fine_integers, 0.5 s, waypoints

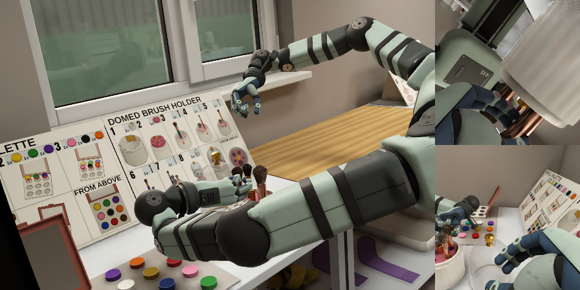R 539 -175 239, -49 52 -71, 71 70 2, 18, tips 13 24 104, 20 55 106, 5 55 105, -8 34 55. L 476 68 136, 1 -100 -2, 100 1 0, 21, tips 12 -23 105, 20 -56 105, 6 -57 105, -9 -35 49. Base. Camera 91 809 469, 48 -83 -28, -88 -46 -12
53851,-17535,23878,-9156,-22103,-4080,1812,1265,2418,10416,2036,5488,10561,500,5492,10544,-826,3374,5510,47611,6830,13604,12127,12285,-11975,2112,1210,-2287,10459,1996,-5635,10529,550,-5683,10468,-851,-3503,4915,0,0,0

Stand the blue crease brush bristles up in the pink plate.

53860,-17515,23873,-9152,-22098,-4087,1842,1263,2482,10414,2034,5539,10562,498,5495,10541,-824,3374,5519,47684,9891,15417,12047,13723,-11279,2107,1231,-2323,10461,1993,-5663,10529,548,-5613,10567,-851,-3389,5452,0,0,-1
